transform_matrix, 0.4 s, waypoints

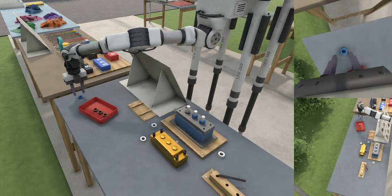R 819 -345 44, 0 0 -100, -100 0 0, 38. Base. Camera 1037 599 639, -48 -66 -58, -81 58 0
matrix: -0.004 -1.000 0.004 0.819 -1.000 0.004 0.003 -0.345 -0.003 -0.004 -1.000 0.044; gripper: 0.038
base: 0.000 0.000 0.000

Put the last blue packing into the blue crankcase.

matrix: -0.004 -1.000 0.005 0.814 -1.000 0.004 0.003 -0.350 -0.003 -0.005 -1.000 0.016
